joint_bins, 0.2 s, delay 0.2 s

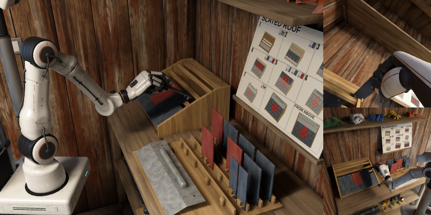R joints -54 7 138 54 -87 12, 518 427 264, 82 42 -39, 37 13 92, 0, tips 21 55 176, 34 76 179, 9 77 178, -14 61 79, -31 59 72. Torso joints 463. Base. Camera 647 -1070 928, -9 88 -46, 100 8 -4

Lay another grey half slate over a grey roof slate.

125 152 119 150 87 151 0 128 128 128 128 128 128 128 128 128 128 128 128 128 128 128 128 128 128 128
